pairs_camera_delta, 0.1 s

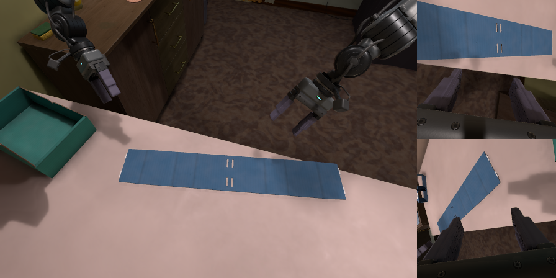R -303 -134 670, 44 86 26, -65 10 76, 74. L 219 -46 620, -55 65 53, -83 -51 -24, 74. Base. Camera 641, 0 -54 -84

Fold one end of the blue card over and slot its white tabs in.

R: position x=+10 y=+7 z=-2 rotation rx=+8.4 ry=+18.7 rz=+8.0 | L: position x=+14 y=+7 z=+1 rotation rx=+10.9 ry=-15.3 rz=-15.0 | base forward=+0 left=+0 turn_left=+0.0
